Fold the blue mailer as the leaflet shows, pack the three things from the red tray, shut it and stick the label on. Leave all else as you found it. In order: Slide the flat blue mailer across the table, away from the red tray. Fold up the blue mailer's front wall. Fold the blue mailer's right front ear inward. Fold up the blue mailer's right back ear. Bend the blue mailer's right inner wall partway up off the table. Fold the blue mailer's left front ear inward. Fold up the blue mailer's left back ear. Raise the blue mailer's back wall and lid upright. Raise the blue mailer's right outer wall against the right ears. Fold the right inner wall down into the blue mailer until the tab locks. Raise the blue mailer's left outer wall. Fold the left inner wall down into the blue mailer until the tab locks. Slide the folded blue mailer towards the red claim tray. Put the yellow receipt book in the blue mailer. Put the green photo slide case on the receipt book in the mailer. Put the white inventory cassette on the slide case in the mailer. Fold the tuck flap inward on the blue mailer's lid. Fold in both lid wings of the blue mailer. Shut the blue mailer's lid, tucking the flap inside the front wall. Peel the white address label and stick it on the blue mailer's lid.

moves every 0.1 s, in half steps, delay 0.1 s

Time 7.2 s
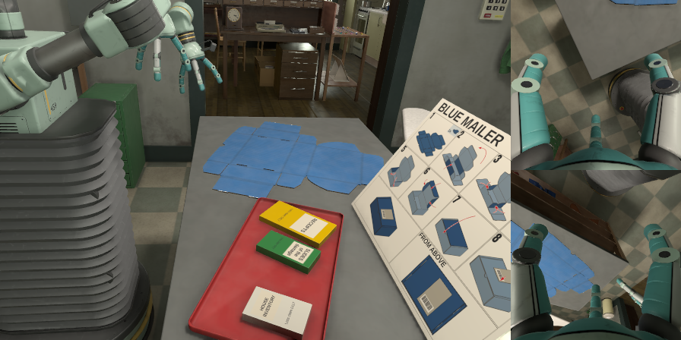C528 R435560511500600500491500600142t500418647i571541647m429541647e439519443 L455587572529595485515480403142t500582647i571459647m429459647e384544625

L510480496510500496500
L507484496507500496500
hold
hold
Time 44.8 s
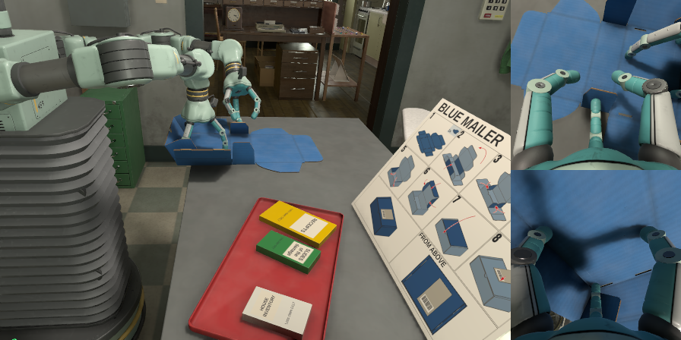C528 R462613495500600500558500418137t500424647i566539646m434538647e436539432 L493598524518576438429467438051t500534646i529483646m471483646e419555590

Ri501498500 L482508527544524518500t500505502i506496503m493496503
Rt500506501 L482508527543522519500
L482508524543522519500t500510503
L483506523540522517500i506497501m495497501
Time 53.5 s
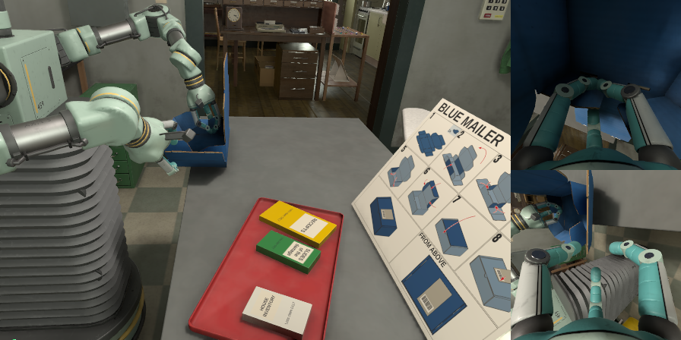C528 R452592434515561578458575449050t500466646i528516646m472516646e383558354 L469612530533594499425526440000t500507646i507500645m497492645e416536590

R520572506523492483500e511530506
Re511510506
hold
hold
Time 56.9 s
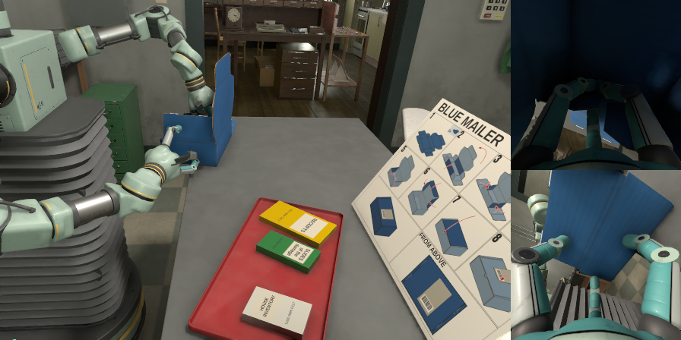C528 R451602471517499598492600503086t500452646i544524646m452525647e392590365 L470612528534594498421527444000t500505645i506498645m496490645e417537588

R510496510504502516500
R510498510504504516500
R511496511504504516500
R511496511504506516500
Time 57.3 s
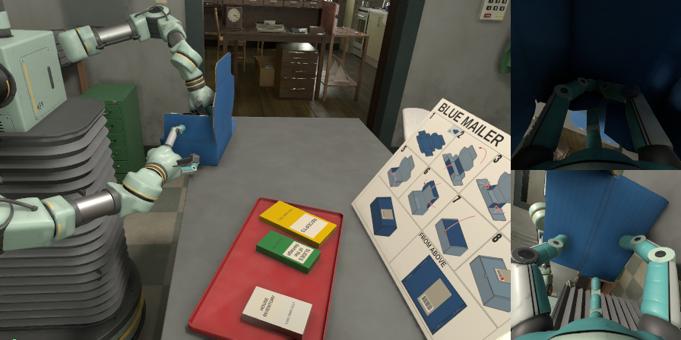C528 R452602472519499598483599504089t500448646i541522646m450529646e393590365 L470612528534594498422527444000t500505645i506497645m496489645e417537588

R513496510504506516500
R513496510503506514500
R514496508503508514500
R513496510503508511500
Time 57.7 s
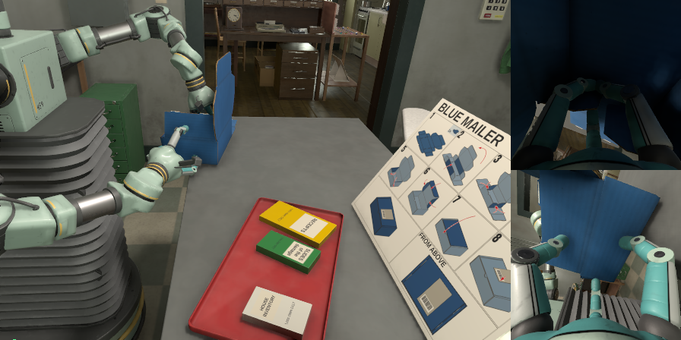C528 R454602472520499598476597506091t500448646i541523647m448530645e393589365 L470612528534594498422527444000t500505645i506497645m496489645e417537588

hold
hold
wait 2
R506498508
hold
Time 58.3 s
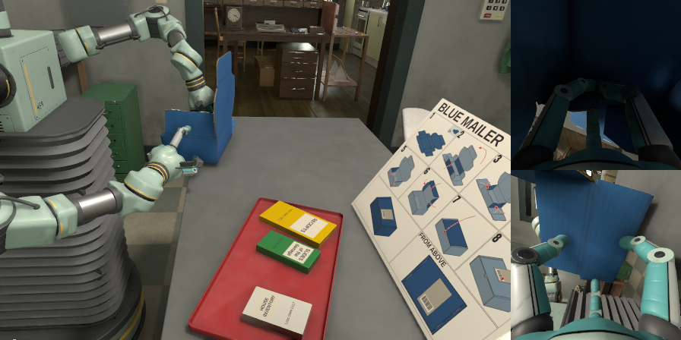C528 R454602472521499598472596507092t500448646i541524647m446530645e394589365 L470612528534594498422527444000t500505645i506497645m496489645e417537588

R503496514500506497500
R496492521500508494500
R489488528499510490500i501501500
R485486533498512487500t500501500i503501500m503499501
R490488527500512492500t500504500i495496500m508497502
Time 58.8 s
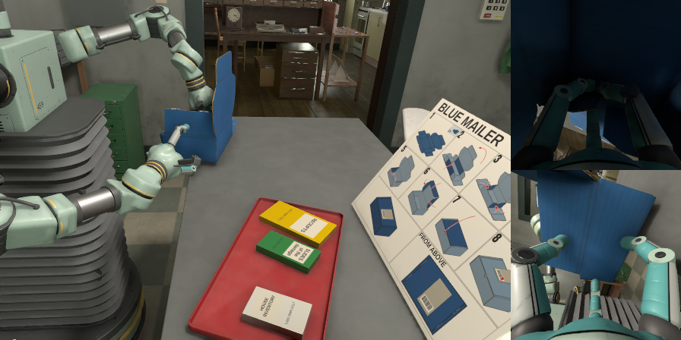C528 R453601474523499597475596507093t500448646i542526647m446530645e394590365 L470612528534594498422528444000t500505645i505496645m495489645e417537588

R500490520501510499500t500507500i492493499m512494502
R506494514503508503500
Rt500497500i505501500m512495501 L489534500
R507498510501506501500t500495500i509505501m515493501
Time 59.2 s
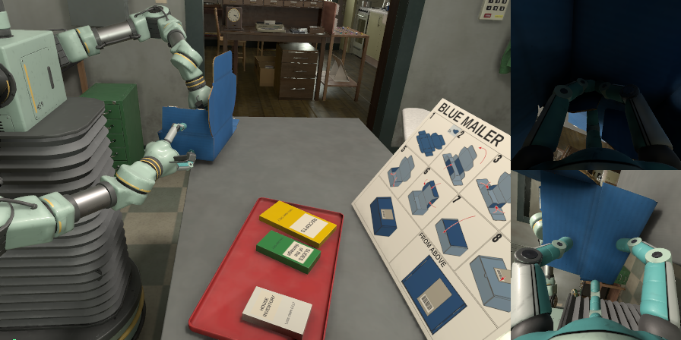C528 R452600475526499597476597508086t500454647i536521646m443531645e393590365 L470612528535594498422528444000t500504644i505496645m495488645e417537588

Ri510506501m518491501
Ri508505500m520489501
R507496510i506504500m521487501
Ri505503500m523486501
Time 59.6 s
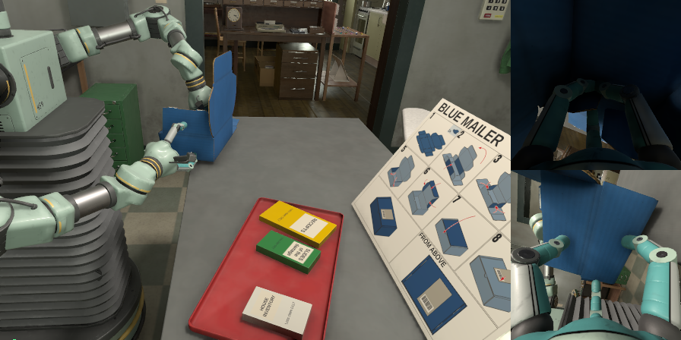C528 R452601475526499597475597508095t500449647i545526646m445532645e393590365 L470612528535594498422528444000t500504644i505496645m495488645e417537588

Rm524486501
R506496514t500497500
R502496521500510494500i499500500m522489501
R496494530499512493500t500495500i501501500m519491501
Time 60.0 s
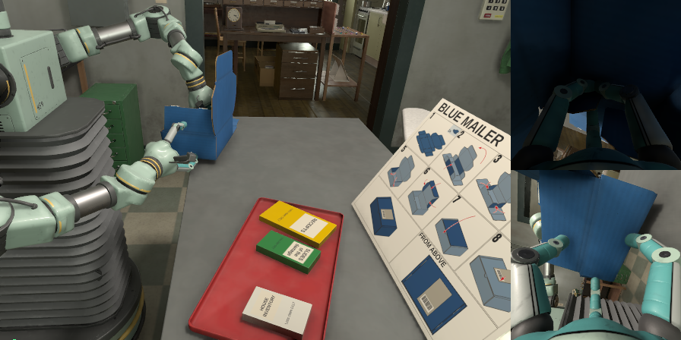C528 R451601476525499597475597508094t500448647i548528646m450527646e393590365 L471612528535594499422528444000t500504644i505495645m494488645e417537588

R492494534499514490500
R496494530500514494500t500500501i499499500m510496501
R504494524501512499500t500502500m511496501
R511496517503512503500t500502500m513495501
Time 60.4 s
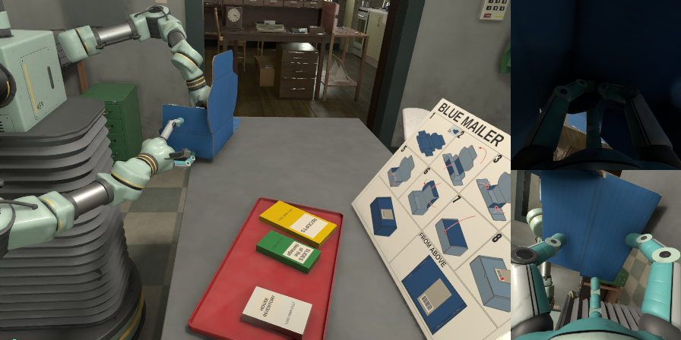C528 R449600479528499596478597507097t500445647i548528646m449528646e393592366 L471612529535594499422528444000t500503644i504495645m494487646e417537588

Ri499499500m515494501
R511496511m517493502
Rm519492502
Ri500499501m520491501
Rm522490501
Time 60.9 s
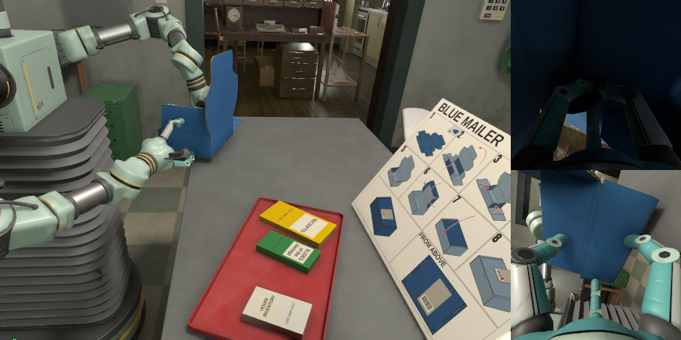C528 R449600479530499596476597508098t500446647i546528646m446531646e393592366 L471612529535594499422528444000t500503644i504494645m493487646e417537588

Rm524489501
R516496504501504496500m525488501 L486534497
R521496498501500496500i500498500m526487500 L487532499500502508500
R530496490500496492500m526487500
R535496484498494487500i499500500m526487499 L490532499500500508500
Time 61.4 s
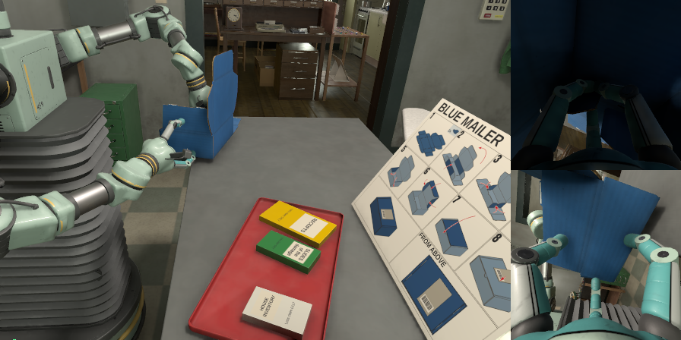C528 R450600478528499596477597508095t500446647i547526647m450529646e393592366 L471612529535594499422528444000t500503644i504494645m493487646e417537588

R538496481497492480500i500501500 L490530499
R539494480497492475500
R538490479496492470500 L490528499499502510500
R537488480494492466500m512495499 L490528499
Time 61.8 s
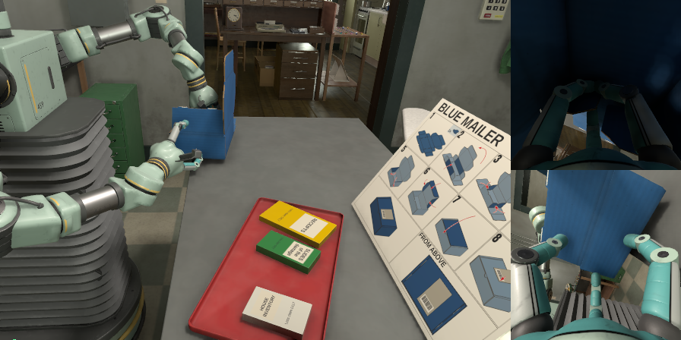C528 R455600474520498598486599505085t500446647i547527647m463522646e395590366 L471612529535594500423528443000t500504644i504495645m493488646e417537588

R534486480494492463500m507498500 L492526500500500508500
R528488483494492463500m501501501 L493526499
R524488484494494463500m498502502 L494524500
R518488487496496465500m495503502 L496524501499500507500
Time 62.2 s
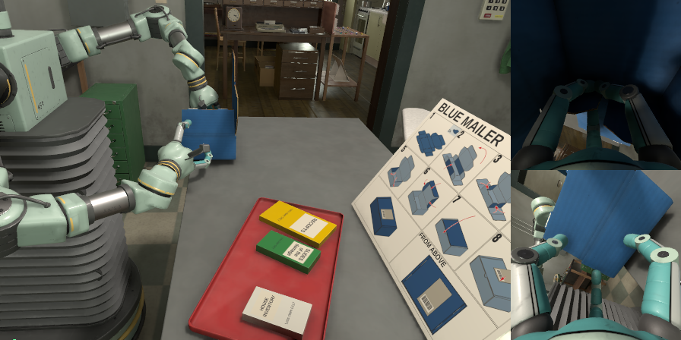C528 R460599470514498599505600501082t500446647i547527647m467521646e397590368 L471612529534594500424528442000t500504645i504495645m493489645e417537588

R513488490496498468500m494503501 L496528501
R506488494496500473500m494503500e504494501 L496532501
R501492496497500480500m495502500 L493534501
Rm496501500 L494532503501502507500
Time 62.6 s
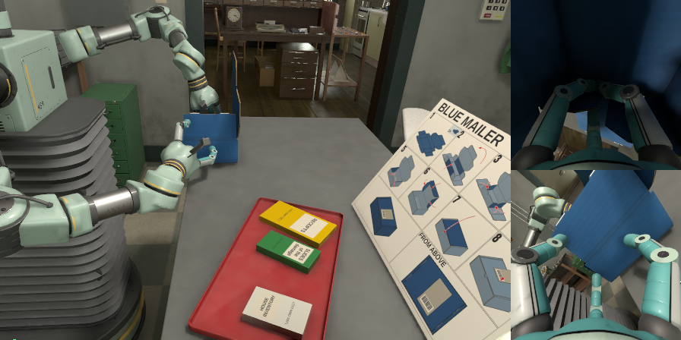C528 R461597468512499599523597499090t500446647i547527647m457526647e398590369 L472612529534594499424527441000t500505645i505496645m494489645e417537587

R500498500m498500500 L494532503
Rm499500499 L494532503
R500498503
hold
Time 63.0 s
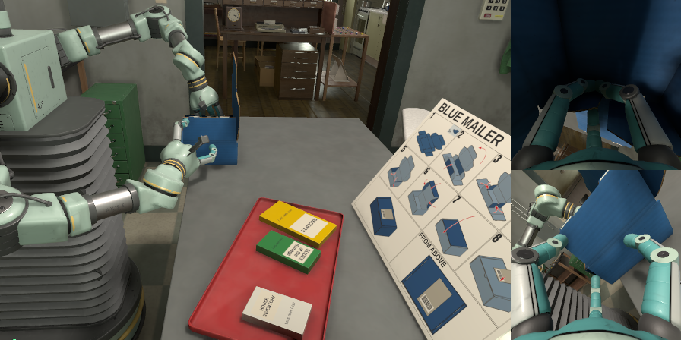C528 R461597468512498599526597498092t500446647i547527647m453527647e398589368 L472612529534594500424527441000t500505645i505496645m494489645e418537587

hold
R497504500493500516500t500497500i502501500m498501500
R493512499486500528500t500495500i504502500m496502500
R487516499489500537500t500493500i504503500m496503500
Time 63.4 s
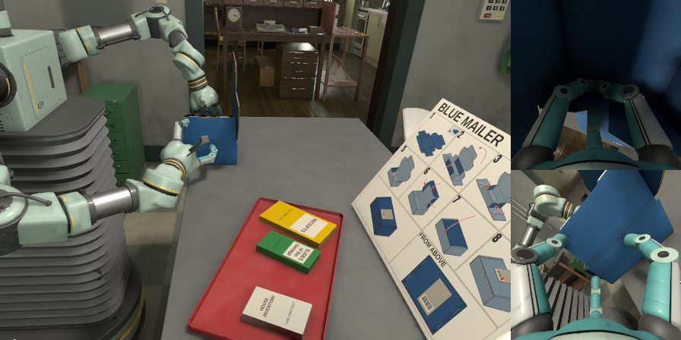C528 R461597468512500599522597497094t500445647i548527647m452528646e398589368 L472612529534594500424527441000t500505645i505496645m494489645e418537587

R484518504495502537500i503502500m497502500
R485518513503506531500t500496500i503502500m498502500
R485516521511510525500t500501500i501500500m500499500
R490512527516512518500t500503500m501500500
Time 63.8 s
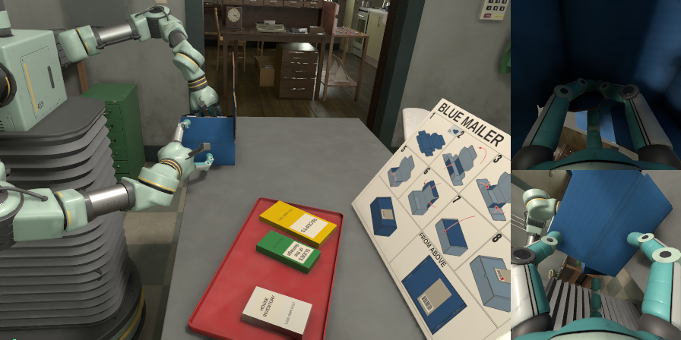C528 R459600469513505599503600495105t500438647i552530647m448530647e398586367 L472612529534594500424527441000t500505645i505496645m494489645e418537587

R496506527518512513500t500506500i497499500m503498500
R502502521511510511500t500506500i497498500m504498500
R506500514506506511500t500511500i489494500m511493500
R509498508502502513500t500518499i479488498m521488498
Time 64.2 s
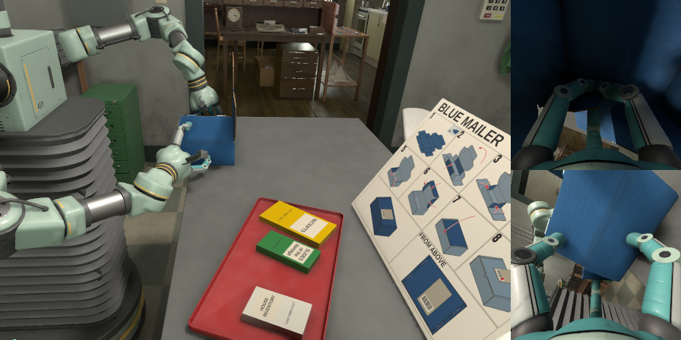C528 R458601472519498598495600503098t500443647i550528647m451528647e396592368 L472612529534594500424527441000t500505645i505496645m494489645e418537587

R509498508500500514500t500526496i468482493m531482493
R509496508500498514500t500521496i470484493m529484493
R507496510500496514500t500510498i481491496m518491495
R510496510500496514500t500500501i494500501m510496498
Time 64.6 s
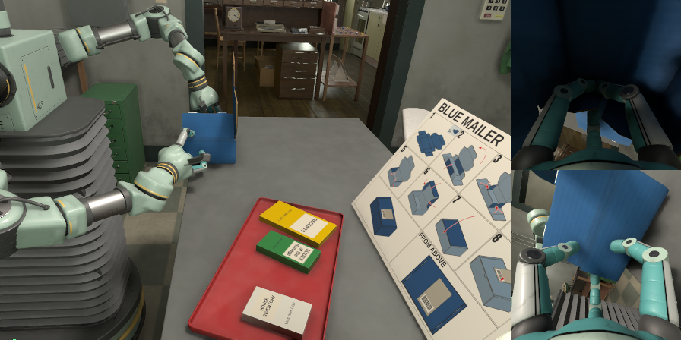C528 R460602472521499598487599504053t500466644i528513642m467518646e396591368 L472612529534594500424527441000t500505645i505496645m494489645e418537587

R510498510500496514500t500495502i505506504m501500500
R509498511500498514500t500490503i512511505m494504501
R509498511500498514500t500493502i511510505m496502501
R509496514500498514500t500495501i513511504m497501500
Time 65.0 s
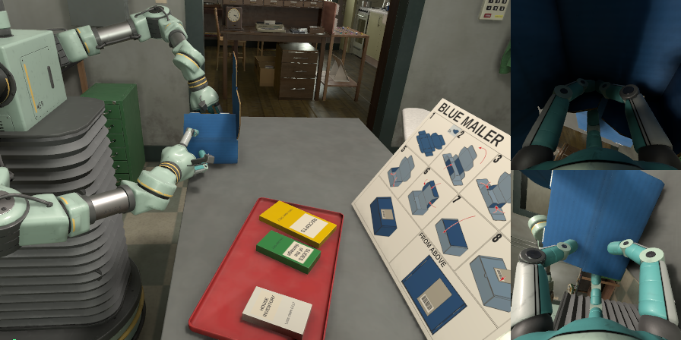C528 R461602472520500598480598504060t500459646i528515643m465521646e398590368 L472612529534594500424527441000t500505645i505496645m494489645e418537587

R509496514500496511500i511509504m499500500
R507496516500496508500i510509503
Ri509508503
Ri508508503m501498500
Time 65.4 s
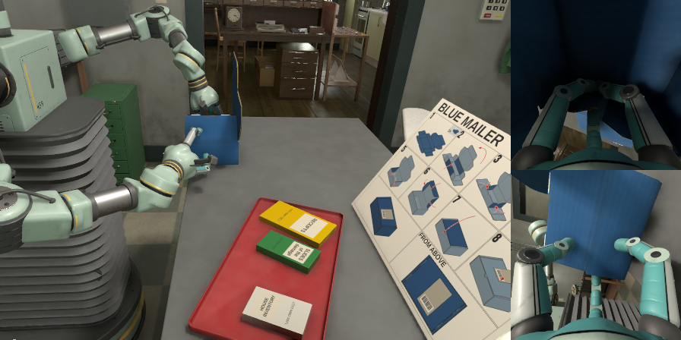C528 R463601472520502598474596503070t500457647i536520646m462523647e399588369 L472612529534594500424528441000t500505645i505496645m494489645e417537587

Rt500502500i498500501m503497500
Rt500506499i490495499m508495499
Rt500509498i485492497m511493497
R499496513493494501500t500507499i488494498m509494498
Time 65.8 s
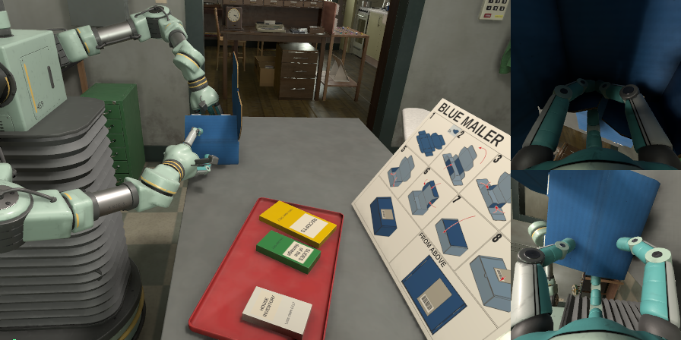C528 R463602472520503598473596503068t500459646i537521646m463521647e400588369 L472612529534594500424528441000t500505645i505496645m494489645e417537587

R499492516477486500500t500503500i491496499m508497499
R500488517462482499500t500500501i494498500m506499499
R502488518450480499500t500499500i496500500m504500499e552392512
R502490518445482499500m504500499e555382521
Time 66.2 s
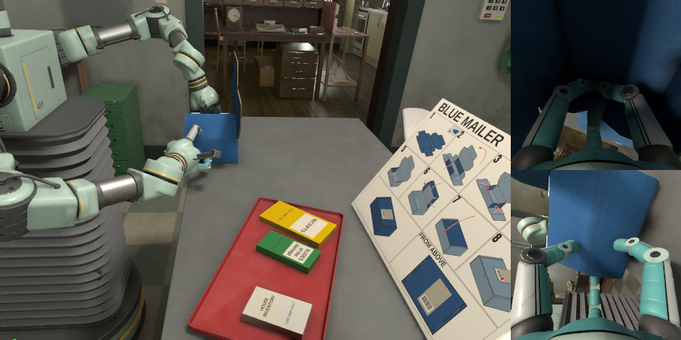C528 R463601473515515598473596490063t500463646i534518645m463519647e402582369 L472612529534594500424528441000t500505645i505496645m494489645e417537587

R500490520443484500500t500497501i500501501m503501500e554376528
R500492520442486502500t500496501i502501501m502501500
R499494521442488502500t500495502i502501501
R502494521439490502500m503499500
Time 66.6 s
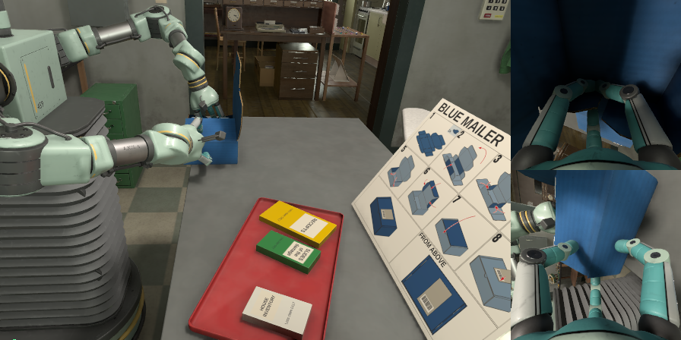C528 R463601475507543590474588460065t500463645i534521646m462521647e410563372 L472612529534594500424528441000t500505645i505496645m494489645e417537587

R500496520439490502500i502498501
R500498520439492502500t500500501i498497500m504498499
R500500517439492502500t500504500i493494499m508496499
R500500517439492502500i492495498
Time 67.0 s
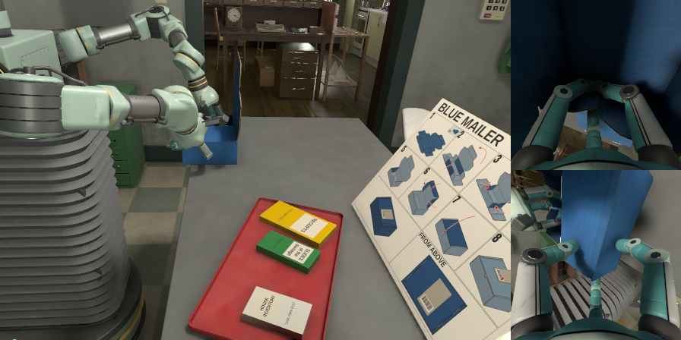C528 R462601477503569572475571434064t500464646i535521647m463521647e417545380 L472612529534594500424528441000t500505645i505496645m494489645e417537587

R499500516439494502500m508496499e535396607
R500502514441494503500e531402614 L494528500500502506500
R499504513439496505500t500498501i497497500m507497499 L496518499
R500506511441494503500t500496501i499499500m505498499e526434621 L499510499500502503500
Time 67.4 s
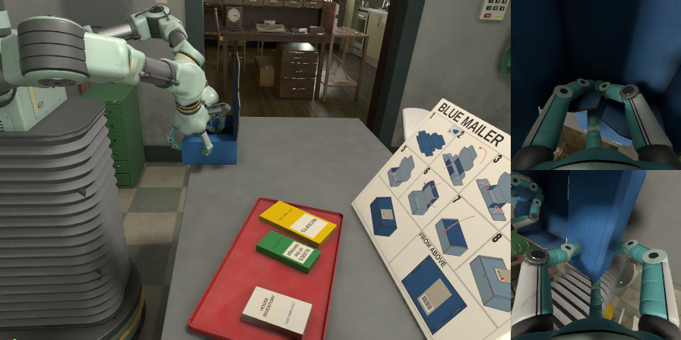C528 R462602478499588547477546414058t500467645i531519646m464521647e422528395 L472612529534594500424528441000t500505645i505496645m494489645e418537587

R499508510441492503500t500495501i501501500m503499499e525456617 L500502497501502501500
R497510506446486500500t500498501i501500500m502500500e523474607 L500498497500502500500
R493514501453476499500t500501500i500499500m500500501e522490589 L500498497
R491518497463464497500t500501500i501500500m499501501e517502565
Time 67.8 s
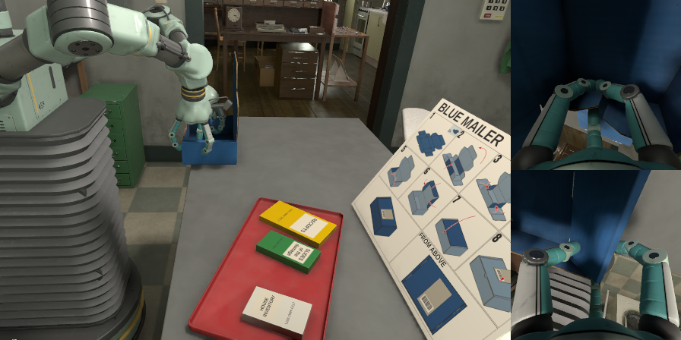C528 R462603479496598518481517403060t500466645i531520646m463521646e426519413 L472612529535594500425528441000t500506645i505497645m493491645e417536587

R489520492473454493500e514508542
R489520486482448490500t500500501i500495501m506498499
R490518482487444490500t500503500i495491499m512496497
R493518482490452490500t500510498i488486497m519493495
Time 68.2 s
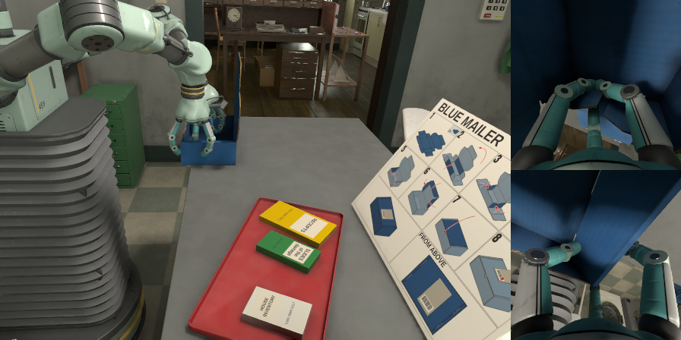C528 R460605477497600503505503400060t500466646i531523645m462518647e427518420 L472611529535594500425528441000t500506645i505498645m494491646e417536587

R494518486493468493500t500518494i479481492m527492492
R497518492496486493500t500521492i475479489m530492490
R497514497496496493500t500515494i484486493m515492494
R499510499496500493500t500515495i488489495m510492496
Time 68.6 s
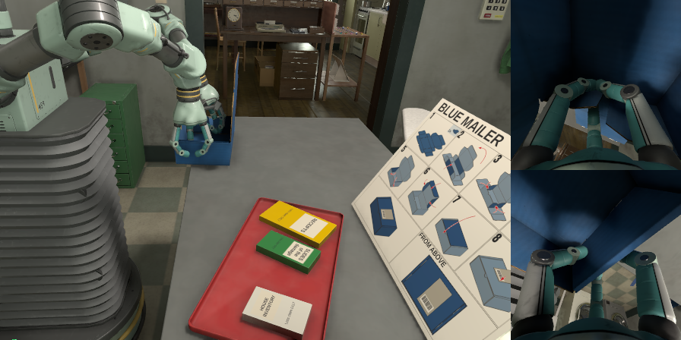C528 R460608475502600499521499402020t500479642i513512639m488509639e427518421 L472611529535594500425528441000t500506645i505498645m494491646e417536587

R497510497497502494500t500510498i494491499m501497501
R499510496500506494500t500511497i491489497m504496500e506512497
R501510496501508496500t500509498i491489496e506514491
R503510494501508496500t500509497i490488494m505495498
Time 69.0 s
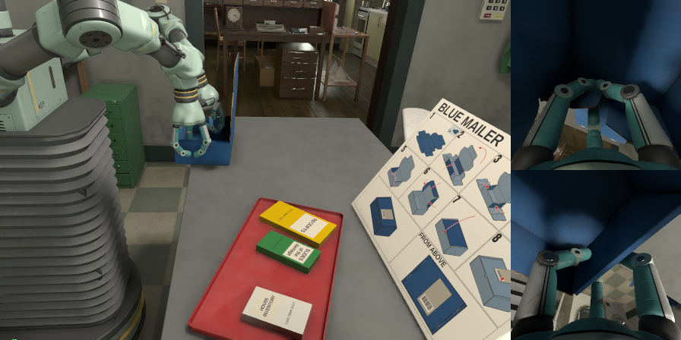C528 R460608475506600498519497402013t500484642i511511641m491508639e427517421 L472611529535594500425528441000t500506645i505498645m494491646e417536587

R504510493503510497500t500509498i490490495m504495499
R506510494504510496500t500513495i485487491m509493495
R507510493504512496500t500514494i485487490m510492495
R507508493503510497500t500516492i483486488m512490493
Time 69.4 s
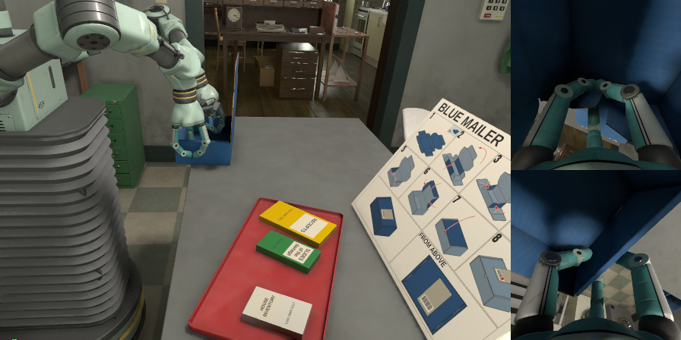C528 R460608475508600500514499401009t500486643i509510641m493508639e427518419 L472611529535594500425528441000t500506645i505498645m494491646e417536587

R506502494t500515493i484487489m511490493
R503498494501504499500i484488489m511490493
R501494496i483488488
R500492497t500516492m512489492
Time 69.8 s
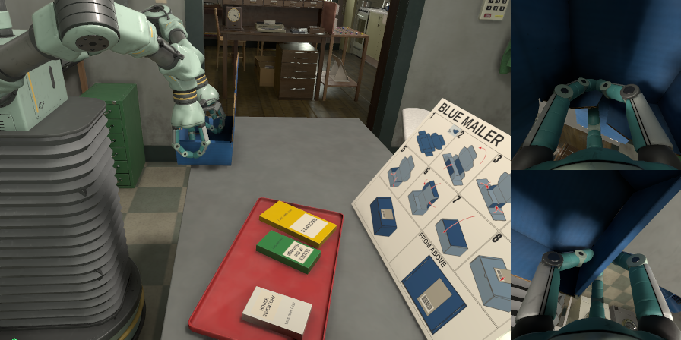C528 R461608474508600501510500401006t500488643i507508641m495507639e427518418 L472611529535594500425528441000t500506645i505498645m494491646e417536587

Ri482488487m512489491
hold
Rt500517491i480487486m513488490
hold
hold
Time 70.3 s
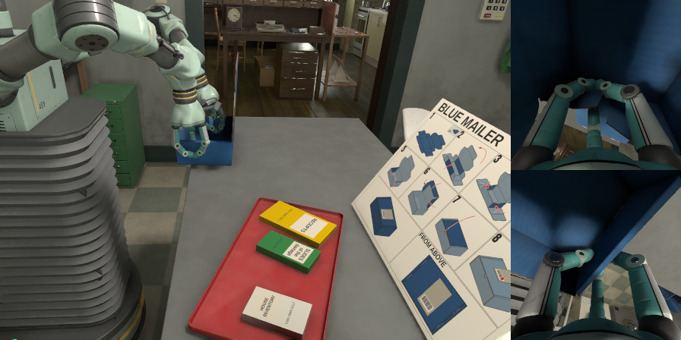C528 R461608474509600501510500401006t500488644i506509642m495508640e426517417 L472611529535594500424528441000t500506646i505498645m494491646e417536587

Rt500518490i480487484m514487489
hold
R500500500
R500510500
R500524500
R497536500i479487484m514486488
R497546500
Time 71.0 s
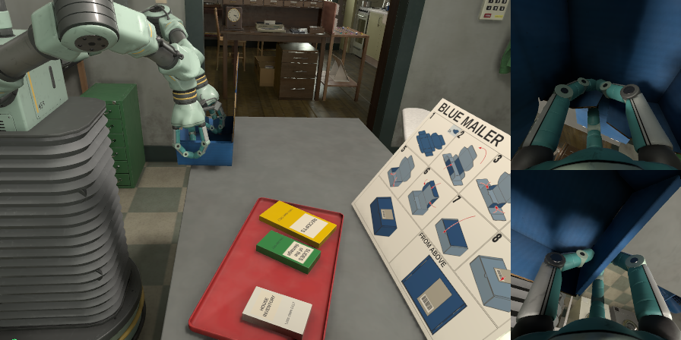C528 R461608474509600501510500401005t500489644i506509642m495508640e426518417 L472611529535594500425528441000t500506645i505498645m494491646e417536587

R499546499t500518490i483484486m513487490
hold
hold
Ri483484487
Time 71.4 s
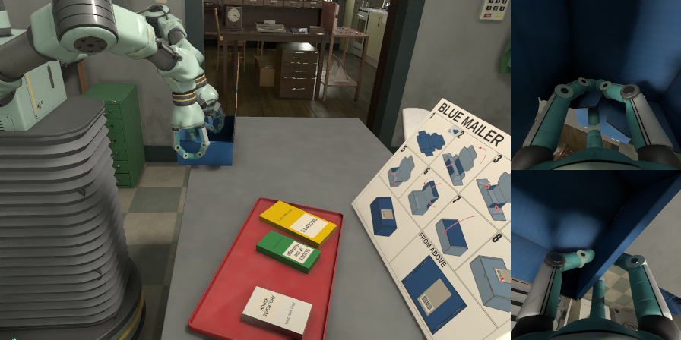C528 R461609474511599502510500401005t500490643i506510641m495509640e427519417 L472611529535594500425528441000t500506645i505498645m494491646e417536587

hold
hold
hold
R497516497 Lt500482488i476513481m525519480
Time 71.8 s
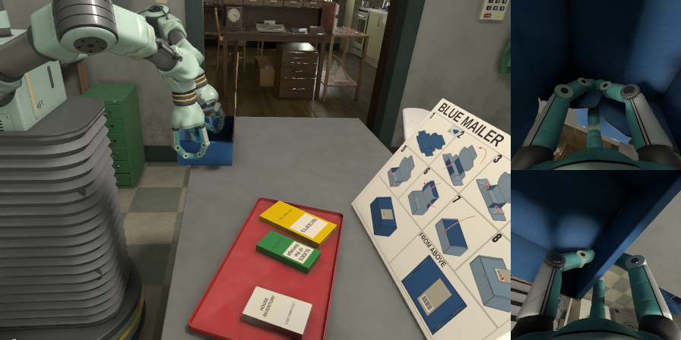C528 R461609474510599502510500401005t500490643i506510641m495510640e427519417 L472611529535594500425528441000t500506645i505498645m494491646e417536587

R497496497 L500504500t500491495i489506493m512510493
R497494497 L500502500t500501500i500499500m500500501
R497494497 L500500500t500501500i501499500m499499500
Lt500502500i502498500m498499500
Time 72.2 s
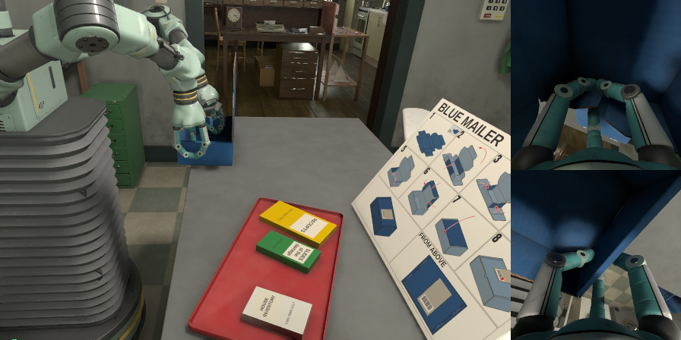C528 R462608474509600501510500401005t500489644i506509642m495509641e427518417 L472611529535594500424528441002t500508646i507498646m493490647e417536587

Rt500518489 L494492500t500503499i503498499m497499499
L484464502t500511500i508495500m491497500
L473432502t500512500i508494501m489498500
L463404500t500508501m492500501
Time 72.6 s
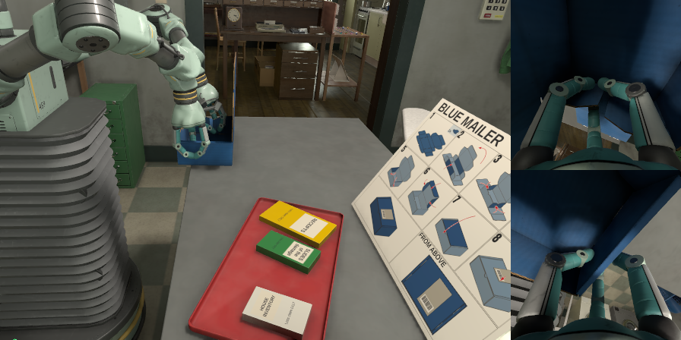C528 R461608474509600501510500401005t500489644i506509642m495508641e426518417 L471609529534594500424528441014t500515646i512494645m488488646e417535587

L460400500499498501500t500504501i505496501
R503500497500494500500 L470418507483486506500t500510500i511494500m492497500
R507500496500490500500 L482444516466474512500t500517500i517490500m485492500
R513500496500486500500 L492466523451464516500t500524500i522487500m479489500
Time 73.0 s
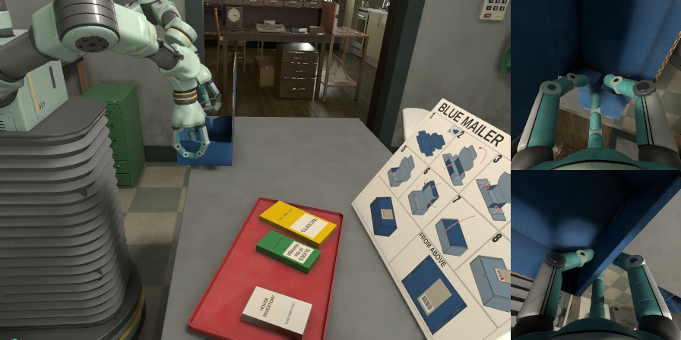C528 R461608474509600501512500401005t500489644i506509642m495508641e426518417 L466594529533594497426524438034t500526646i521488646m479487647e412526590

R514498497500484500500 L496476527445462516500t500522500i520488500m480489500
R514498497500482500500 L496478527444460517500
R511498497500484500500t500515492i487489490m510490492 L495476525444460517500i507496500
R507498496499488499500t500505497i495496497m504497497 L496476524444460517500
